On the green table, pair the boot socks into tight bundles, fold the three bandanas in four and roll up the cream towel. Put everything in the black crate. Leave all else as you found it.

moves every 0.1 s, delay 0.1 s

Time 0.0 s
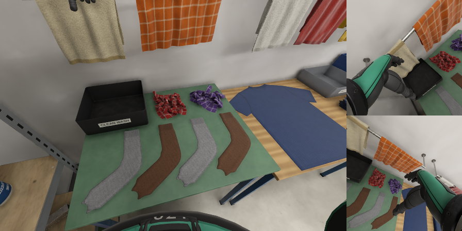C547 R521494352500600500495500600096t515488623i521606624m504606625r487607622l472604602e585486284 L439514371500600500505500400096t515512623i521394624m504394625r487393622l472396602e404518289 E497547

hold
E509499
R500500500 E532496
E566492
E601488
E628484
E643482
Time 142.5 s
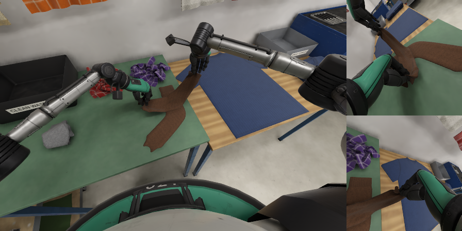C555 R523599382500600500522500598000t513542625i521548625m504553627r488547622l472549610e586547306 L469619351500600500408500460000t516463626i523449626m504450626r487453621l472451609e405568272 E491554

R495501504500493500500 L510476479499493500500
R494502504500492500500 L511478477499492500500
R494501504500491500500 L512480476500492500500
R493501504500490501500 L514484474500491500500
R493502504500489501500 L516489472499491500500
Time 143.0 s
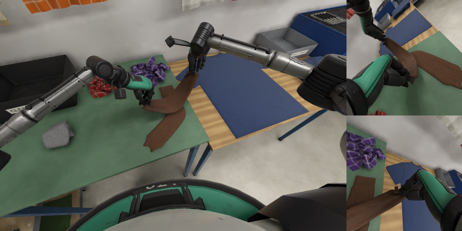C555 R520600384500600500509500600000t512542625i521547624m504553627r488547622l472549610e585548306 L474607341500600500414500449000t516463626i523449626m504450626r487453621l472451609e398566267 E491554

R492503503500489500500 L518495472499490500500e495501493
R491502503501489500500 L519498473500490500500
R490502503501489500500 L520500473500490500500
R489503502500489500500 L522500473499490500500
R489503501500489500500 L523500474499490500500
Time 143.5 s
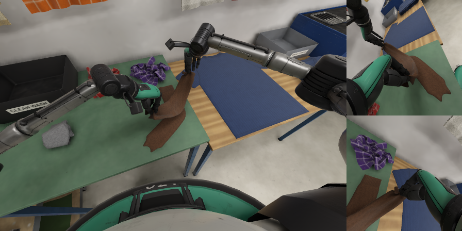C555 R516601386500600500490500599000t512542625i521547624m504553627r488547622l472549610e585548306 L483604327500600500424500435000t515463626i523449626m504450626r487453621l472451609e396568263 E491554

R489503501500489500500 L523500476500490500500
R490502501500490500500 L521500478500491500500
R490502501500492500500 L519499481500492500500
R493501501500494500500 L514500485500494500500
R494501500500495501500 L510500490500496500500
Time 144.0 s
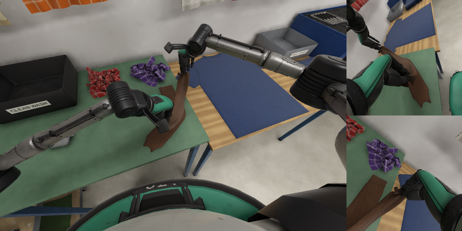C555 R510603386500600500473500596000t512541625i521547624m504553627r488547622l472549610e582549307 L494604316500600499436500423000t515463626i523449626m504449626r487453621l472451609e402574263 E491554

L505500495
L503500498500499500500
hold
hold
hold
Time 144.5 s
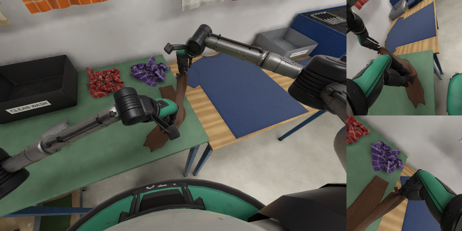C555 R509603386500600500468500595000t512541625i521546624m504553627r488547622l472549610e582549307 L497604313500600500439500421000t515463626i523449626m504449626r487453621l472451609e404575264 E491554

R500503500 L503502500
R500506500500499499500 L506506499500499500500
R499511500 L510510499500498500500
R499515500501498500500e499502500 L512513500500497500500
R497519499501498500500 L511517500501497501500
R496520500 L508519500
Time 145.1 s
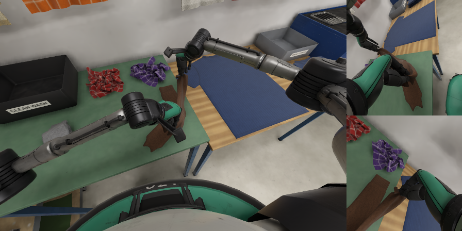C555 R509607386500600500467500594000t512541625i521546624m504553627r488547622l472549610e581550307 L500607313500600499441500419000t515463626i523449626m504449626r487453621l472451609e407578264 E491554

R490520500500499500500 L499519500500499500500
R486517501 L491517501
R482514501 L483515501
R481512501 L481513501
R482513501 L480512501
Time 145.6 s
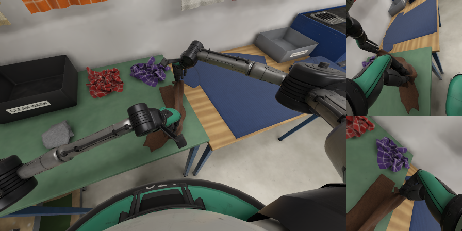C555 R503616387500600500465500594000t512541625i521546624m504553627r488547622l472549610e575554308 L499616313500600500443499418000t515463626i523449626m504449626r487453621l472451609e406580261 E491554

R483514501 L481514501
R483516501 L482515501
R483516501 L483516501
R484517501 L485517501
R486517501 L486518501
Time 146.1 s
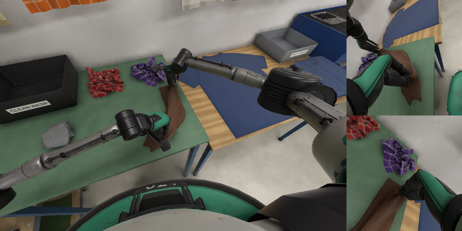C555 R494624387500600500465500594000t512541625i521546624m504553627r488547622l472549610e565557309 L489624314500600500443500418000t515463626i523449626m504449626r487453621l472451609e399578255 E491554

R489517501 L489518501e493497494
R492516500 L491516500
R494513500 L494512500
R496509500 L496509500
L498505500
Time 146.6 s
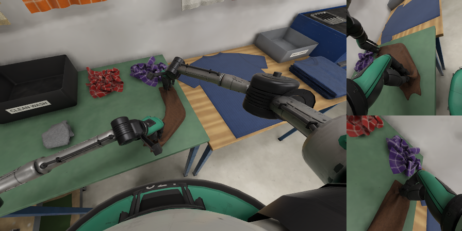C555 R489632388500600500466500594000t512541625i521546624m504553627r488547622l472549610e558560308 L484632314500600500443500418000t515463626i523449626m504449626r487453621l472451609e397577251 E491554

hold
R500500500
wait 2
R500502501t504514495i499496499m500495497r499502500l500502500 L499501499501499500500t501482494i498508497m500503498r500498501l499497500
R499504502t503501498i500508502m500504498r499511501l498509501 L498502497t501496497i499495500m499492499r499487502l498489501
R499503503t503486500i501520502m500515500r499521500l499521501 L497502496t500512499i500481501m500485500r500479501l499477501
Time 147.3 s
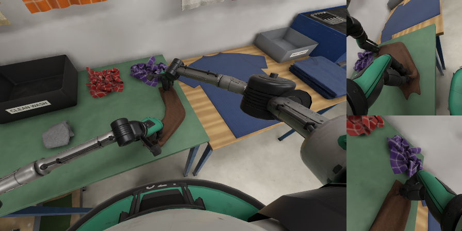C555 R488633388500600500466500594000t512541625i521547624m504554627r488547622l472549610e556561308 L483633314500600500443500418000t515463626i522449626m504449626r487453621l472451609e396577251 E491554

R499502503t503481500i500522501m500516500r499521500l501521500 L497501497t500518499i500479500m500482500r500479500l501477500
R499500503t503480500i500520499m500514500r501514499l501513499 L498501497t500519500i499478498m500485500r501488499
R499500503t501485499m500506499r501507499l502506499 L498501497t500510500i498483497m500489500r501491499l502492499
R499500503t501489499m500503499l501503499 L498500497t500503500i498488497m500494500
R499500503i500501500r500501500 L497500497
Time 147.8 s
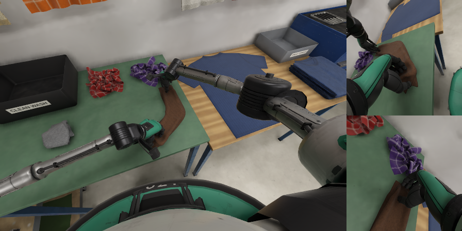C555 R488634389500600500466500594035t515522624i521572625m504571626r487571621l472572610e554561308 L482634312500600501443501418039t515481625i521425625m504428625r487429622l472425610e395577249 E491554

R499499503i500498500 L497500497i500502501m500498500
R499499502t500500499 L498500496i501506502
R499500502t500502500 L498500496
R499500503500500499500t499505501m500499500 L498500496t500497500i501499501r500502500l500501500
R499499503t499505501 L497500497t501491498i501500500m500502499r500503500l500503500
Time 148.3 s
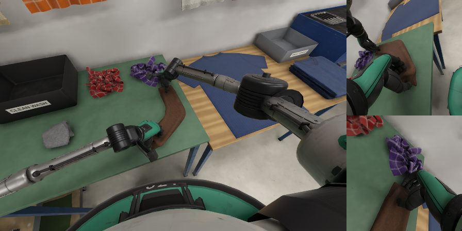C555 R487634390500600500465500594040t516516623i521572625m504572625r488572621l473574609e552561308 L481634311500600501443501418042t515481625i521424625m504425625r488425621l473423609e394576247 E491554

R499498502t499505501 L497499497t501487498i500503500m500504500
R500496501t500504500 L498496498t501491499i500503500r500502500
R500491501 L500492499t500497500r500502500l500502500
R502483499t500501500 L501486500501500499500i500501500m500502500r500503500l500504500
R504476498e517489505 L501481500t499511501m500497500r500496500l500497500
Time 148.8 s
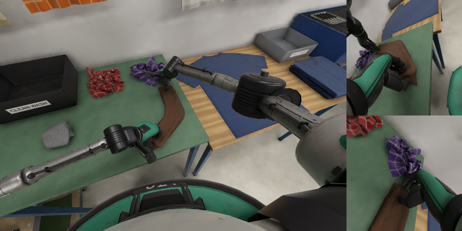C555 R487633391501600500465500594034t515523624i521572625m504571625r488572621l473574609e551560308 L480633310500600501443500418027t516469623i521426625m504428625r488429621l473426609e393575246 E491554

R509470499t500499500 L500477499502500498500m500497500
R514466501 L499476500503500498500
R523466504 L500479499503500498500
R531467507 L500482499502500499500
R538471510 L500487499502500499500
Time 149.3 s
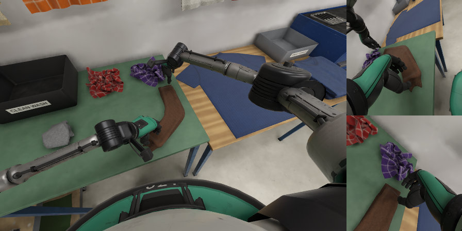C555 R493618392501600501465500594034t515522624i521572625m504571625r488572621l473574609e562554311 L480622310503600505444506418039t515480624i521426625m504426625r488425621l473424609e390572246 E491554

R540474510 L500492500502500498500
R535480509 L500497500502500498500
R527486506e518491498 L500499499502500498500
R515492503
hold
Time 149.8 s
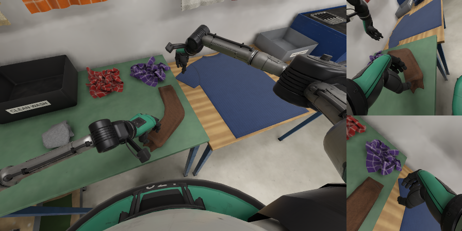C555 R510606396501600500465500594034t515522624i521572625m504571625r488572621l473574609e574549310 L480618310506600508444510418039t515480624i521426625m504426625r488425621l473424609e388571244 E491554

hold
R500500500
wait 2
L500503501m500501500r500501500l500501500
L500508501500501501500
L501513501t500499500
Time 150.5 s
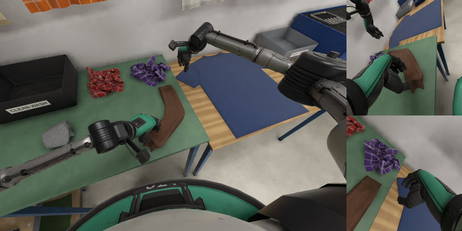C555 R512605397501600500465500594034t515522624i521572625m504571625r488572621l473574609e576548310 L480619310506599509444511418039t515480624i521426625m504426625r488425621l473424609e388571244 E491554

L502516501499501501500t500499500
L501519501499501501500
L502519501499502500500
L501519501499502500500
L501516501e503501503
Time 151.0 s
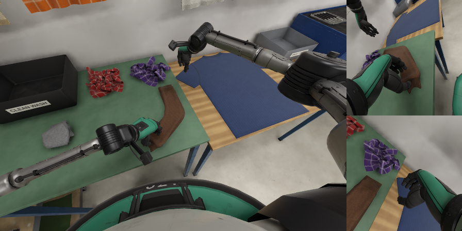C555 R512605397501600500465500594034t515522624i521572625m504571625r488572621l473574609e576548310 L481627310505600507442509419038t515480624i521426625m504427625r488426621l473424609e390573244 E491554

L501512501500501501500e503501503
L501508502
hold
hold
hold
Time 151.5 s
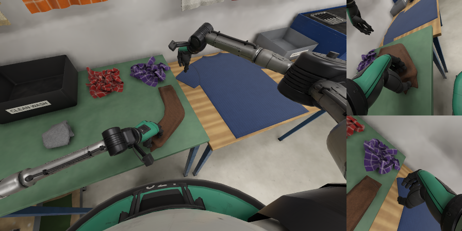C555 R512606397501600500465500594034t515522624i521572625m504571625r488572621l473574609e576548310 L481633311504600507440508420038t515480624i521426625m504427625r488426621l473424609e392575245 E491554

hold
L500500499
L500501499
L500502500
L500503501
L500503500
L500503500
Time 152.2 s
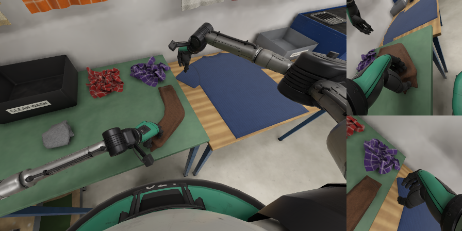C555 R512606397501600500465500594034t515522624i521572625m504571625r488572621l473574609e576548310 L481634311504600507440508420038t515480624i521426625m504427625r488426621l473424609e392575245 E491554

L500503500
L500503500
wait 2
Lt501497500i500504500m500504500r500504500l500504500
Lt501496500m500505500r500505500
Li500505500m500505500r500505500l500504500
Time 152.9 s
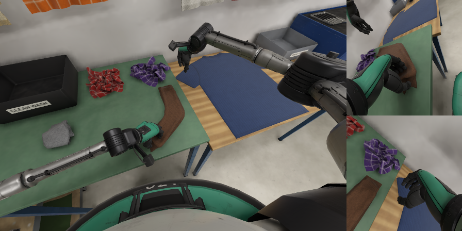C555 R512606397501600500465500594034t515522624i521572625m504571625r488572621l473574609e576548310 L481634311504600507440508420037t514479624i521427625m504427625r488427621l473425609e392575245 E491554

Lt500496500i500505500m500505500r500505500l500504500
Li500505500m500505500r500505500l500505500
Lt500497500i500505500m500505500r500505500l500505500
Lt501497500i500505500m500505500r500505500l500505500
Lt501496500i500505500m500505500r500505500l500505500
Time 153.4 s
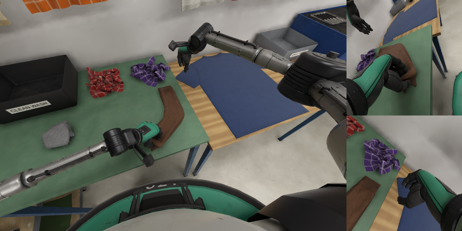C555 R512606397501600500465500594034t515522624i521572625m504571625r488572621l473574609e576548310 L481634311504600507440508420025t514475624i521435625m504435625r488435621l473433609e392575245 E491554

Li500505500m500505500r500505500l500505500
Lt500496501i500505500m500505500r500505500l500506500
Lt500496501i500505500m500506500r500505500l500506500
Lt500495500i500506500m500506500r500505500l500506500
Lt500493500i500506500m500506500r500505500l500506500
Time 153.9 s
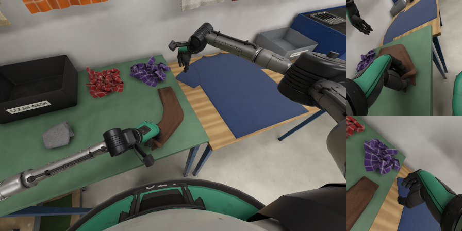C555 R512606397501600500465500594034t515522624i521572625m504571625r488572621l473574609e576548310 L481634311504600507440508420013t515470625i521442626m504443626r488443622l472441610e392575245 E491554

Lt500493500i500506500m500506500r500505500l500506500
L499502500499500500500t500493500i500507499m500506500r500505500l500506500
Lt501492499i500508498m500506499r500505500
L499503500t501491497i499506498m500503498r500504500
Lt501484495i499509497m500505497
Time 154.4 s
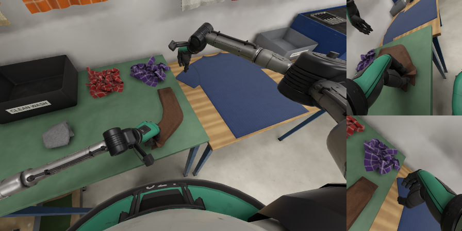C555 R512606397501600500465500594034t515522624i521572625m504571625r488572621l473574609e576548310 L481634311504600506440508420003t514467626i522448626m504449627r488450622l472450610e392575245 E491554

Lt502479493i498511496m501506497
Lt502478493m501507497
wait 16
L500499501499499501500
R501499500500500501500 L501494503498499502500
R502498500 L502487506497498502500
